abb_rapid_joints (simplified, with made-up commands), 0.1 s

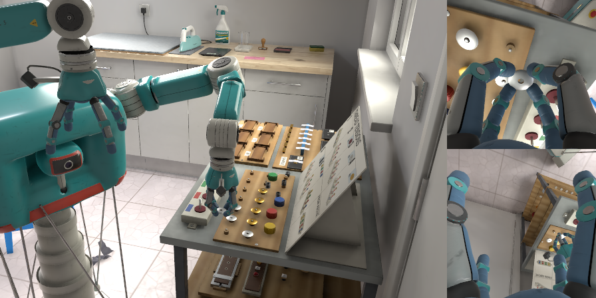R joints 142 42 -101 71 139 -99 -35, 438 -87 1156, 0 0 -100, 0 100 0, 126, tips 0 -73 123, 72 0 123, 0 72 123, -72 0 123. L joints 104 60 -95 98 -73 76 -39, 493 222 872, -1 0 -100, -8 -100 1, 23, tips 0 17 123, 19 0 122, 0 -19 123, -18 0 123. Torso joints 321. Base. Camera 1072 -431 1450, -60 68 -42, 75 67 2
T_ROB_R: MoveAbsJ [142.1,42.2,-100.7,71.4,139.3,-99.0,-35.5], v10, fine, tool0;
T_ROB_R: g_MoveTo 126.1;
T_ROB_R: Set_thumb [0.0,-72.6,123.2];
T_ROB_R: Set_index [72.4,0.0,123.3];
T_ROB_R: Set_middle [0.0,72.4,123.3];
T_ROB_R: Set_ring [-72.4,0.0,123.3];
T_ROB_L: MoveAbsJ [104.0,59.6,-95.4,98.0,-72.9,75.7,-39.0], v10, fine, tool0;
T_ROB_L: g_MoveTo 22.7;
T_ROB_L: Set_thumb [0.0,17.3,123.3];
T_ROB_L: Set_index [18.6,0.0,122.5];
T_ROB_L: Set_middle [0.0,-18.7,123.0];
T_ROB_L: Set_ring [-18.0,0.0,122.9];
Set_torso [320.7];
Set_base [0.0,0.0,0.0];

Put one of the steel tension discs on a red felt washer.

T_ROB_R: MoveAbsJ [142.0,42.2,-100.7,71.4,139.3,-98.9,-35.5], v10, fine, tool0;
T_ROB_L: MoveAbsJ [105.5,65.1,-95.7,108.9,-73.5,74.9,-33.5], v500, fine, tool0;
T_ROB_L: g_MoveTo 7.8;
T_ROB_L: Set_thumb [0.0,13.1,122.1];
T_ROB_L: Set_index [16.0,0.0,120.9];
T_ROB_L: Set_middle [0.0,-14.5,121.4];
T_ROB_L: Set_ring [-14.3,0.0,121.5];
